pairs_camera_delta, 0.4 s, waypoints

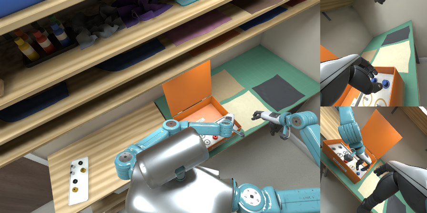R 537 100 937, 15 54 83, -55 -65 53, 96, tips 15 -12 123, 21 106 124, 4 106 125. L 443 112 1131, 33 43 84, -24 90 -37, 26, tips 16 -26 125, 21 -67 126, 4 -67 126. Base. Camera 1178, -16 -54 -83

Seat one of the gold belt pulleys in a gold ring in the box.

R: position x=+0 y=+0 z=+0 rotation rx=+0.1 ry=+0.1 rz=+0.1 | L: position x=-87 y=-14 z=-17 rotation rx=-0.3 ry=+0.0 rz=+2.4 grip=-1 thumb thumb_x=+0 thumb_y=-1 thumb_z=+0 index index_x=+0 index_y=+0 index_z=+0 middle middle_x=+0 middle_y=+0 middle_z=+0 | base forward=+0 left=+0 turn_left=+0.0
